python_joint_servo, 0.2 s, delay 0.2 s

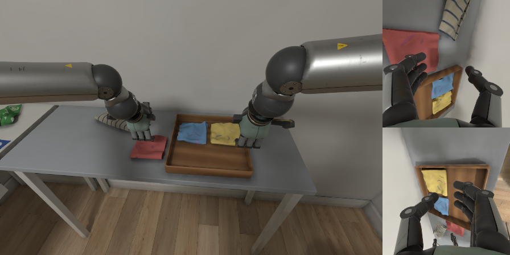R joints 125 29 -117 115 -65 -6 -6, 588 -124 150, 50 0 -87, -87 0 -50, 30, tips 0 -25 145, 23 22 147, 0 23 147, -23 23 147. L joints 114 43 -117 109 -58 -22 -27, 658 217 105, 62 0 -79, 79 0 62, 79, tips 0 49 145, 23 -48 146, 0 -48 147, -23 -48 147. Torso joints 617. Base. Camera 139 9 552, 75 7 -65, 9 -100 0
right.servo_j([2.190, 0.504, -2.048, 2.015, -1.138, -0.105, -0.106])
right.gripper.move(0.030)
right.move_thumb(0.000, -0.025, 0.145)
right.move_index(0.023, 0.022, 0.147)
right.move_middle(0.000, 0.023, 0.147)
right.move_ring(-0.023, 0.023, 0.147)
left.servo_j([1.985, 0.747, -2.042, 1.911, -1.013, -0.380, -0.473])
left.gripper.move(0.079)
left.move_thumb(0.000, 0.049, 0.145)
left.move_index(0.023, -0.048, 0.146)
left.move_middle(0.000, -0.048, 0.147)
left.move_ring(-0.023, -0.048, 0.147)
torso.move(0.617)
base.move(0.000, 0.000, 0.000)

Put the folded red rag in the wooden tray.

right.gripper.move(0.031)
right.move_middle(0.000, 0.024, 0.147)
left.servo_j([1.950, 0.764, -2.057, 1.909, -0.976, -0.414, -0.501])
left.gripper.move(0.080)
left.move_thumb(0.000, 0.050, 0.145)
